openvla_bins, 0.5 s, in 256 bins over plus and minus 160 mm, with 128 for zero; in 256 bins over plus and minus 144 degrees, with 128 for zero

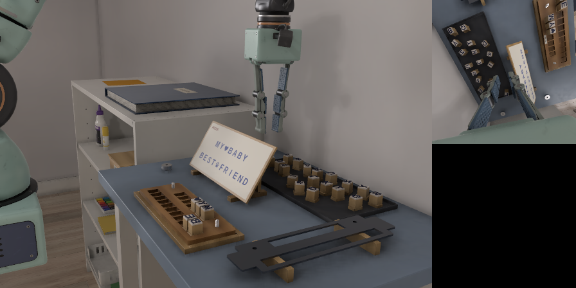R 108 -45 887, -1 97 26, -92 9 -39, 25. Base. Camera 333, 0 -96 -26

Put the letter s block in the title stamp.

160 164 188 128 129 129 47 128 128 128
